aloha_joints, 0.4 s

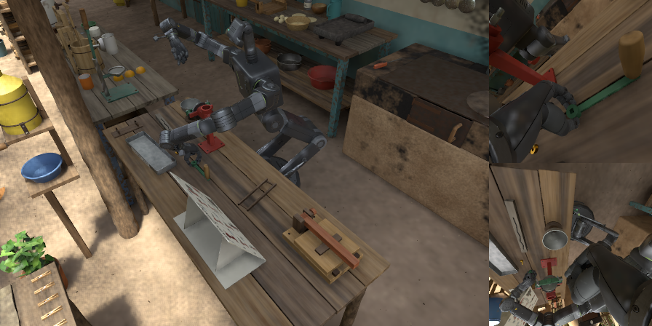R joints 106 71 -61 101 -43 104 -13, 398 -255 330, 20 92 -34, -47 -21 -86, 0, tips 21 44 80, 17 48 124, 6 44 75, -10 40 66, -22 39 60. L joints 108 31 -124 68 -45 93 40, 492 238 16, 0 -1 -100, 97 26 0, 22, tips 15 -27 124, 24 -65 125, 6 -63 125, -10 -40 60, -21 -40 54. Torso joints 184. Base. Camera 668 1556 1171, -24 -70 -67, -93 37 -5
[1.887, 0.539, -2.172, 1.182, -0.778, 1.627, 0.706, 0.23, 0.015, -0.027, 0.124, 0.024, -0.065, 0.125, 0.006, -0.063, 0.125, -0.010, -0.040, 0.060, -0.021, -0.040, 0.054, 1.853, 1.245, -1.065, 1.768, -0.755, 1.818, -0.231, 0.00, 0.021, 0.044, 0.080, 0.017, 0.048, 0.124, 0.006, 0.044, 0.075, -0.010, 0.040, 0.066, -0.022, 0.039, 0.060, 0.184, 0.000, 0.000, 0.000]

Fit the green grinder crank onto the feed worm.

[1.910, 0.655, -2.106, 1.226, -0.726, 1.611, 0.627, 0.08, 0.017, -0.044, 0.119, 0.022, -0.056, 0.123, 0.005, -0.055, 0.122, -0.010, -0.041, 0.057, -0.021, -0.041, 0.051, 1.853, 1.245, -1.065, 1.768, -0.755, 1.818, -0.230, 0.00, 0.021, 0.044, 0.080, 0.017, 0.047, 0.124, 0.006, 0.044, 0.075, -0.010, 0.040, 0.066, -0.022, 0.039, 0.061, 0.184, 0.000, 0.000, 0.000]
